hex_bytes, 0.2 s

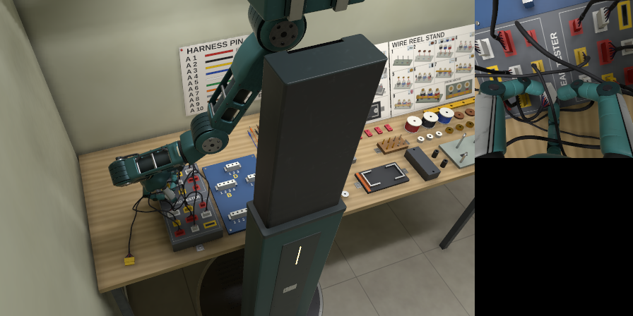R -197 1081 796, 32 95 4, -36 17 -92, 25, tips 0 -24 137, 12 7 133, -21 12 137. Base. Camera 1924, 1 75 67, 100 -2 0

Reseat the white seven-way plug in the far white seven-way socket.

800800800800800800FA780082B7E47CD7E27D78467DA7CA800800800
